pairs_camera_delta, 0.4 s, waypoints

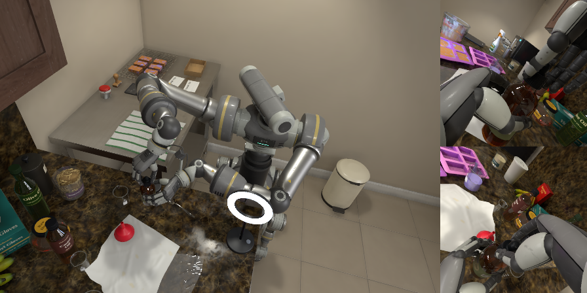R -245 111 951, -10 72 69, -79 36 -49, 14, tips 27 27 103, 15 57 106, 2 50 104, -10 48 103, -23 49 92. L -253 154 989, -99 11 4, -4 -66 75, 41, tips 16 -11 105, 16 -65 105, 3 -65 105, -11 -64 102, -23 -61 92. Camera 969, 10 -72 -68

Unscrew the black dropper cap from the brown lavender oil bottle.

R: position x=+1 y=+0 z=+0 rotation rx=+4.8 ry=-35.9 rz=-34.3 grip=-10 thumb thumb_x=-3 thumb_y=+6 thumb_z=-2 index index_x=+1 index_y=-5 index_z=-1 middle middle_x=+1 middle_y=-1 middle_z=-1 ring ring_x=+0 ring_y=+0 ring_z=+0 little little_x=+0 little_y=+0 little_z=+0 | L: position x=-1 y=+0 z=+1 rotation rx=+0.1 ry=+0.2 rz=+0.5 grip=-15 thumb thumb_x=+0 thumb_y=-47 thumb_z=-21 index index_x=+0 index_y=+27 index_z=-8 middle middle_x=+1 middle_y=+15 middle_z=-4 ring ring_x=+0 ring_y=+4 ring_z=+0 little little_x=+1 little_y=+3 little_z=-1
